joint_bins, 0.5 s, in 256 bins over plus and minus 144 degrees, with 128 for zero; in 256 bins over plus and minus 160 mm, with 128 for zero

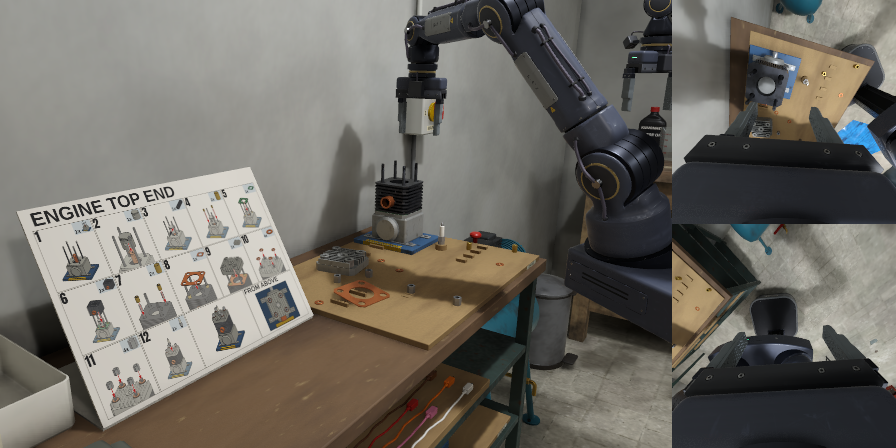R joints -14 5 20 99 -18 88 36, 340 -125 1209, 0 0 -100, 0 -100 0, 110. L joints 17 27 14 65 -27 86 -48, 522 369 1150, 0 1 -100, -70 -71 -1, 75. Torso joints 576. Base. Camera -724 959 1298, 92 -28 -27, -29 -96 0

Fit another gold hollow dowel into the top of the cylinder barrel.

128 128 128 128 128 128 128 255 125 124 124 149 129 112 157 55 128 128 128 128
